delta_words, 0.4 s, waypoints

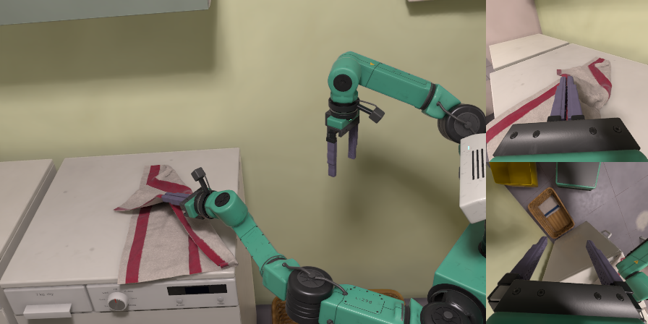R 183 745 1076, 0 100 0, -64 0 -76, 80. L -267 843 1110, -75 27 60, 63 0 78, 2. Camera 1799, -5 56 83, 100 8 0

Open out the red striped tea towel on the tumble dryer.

R right 0 tipaway 0 L right 66 up 62 away 52 tipaway 2 cw 7 tipleft 3 close 1
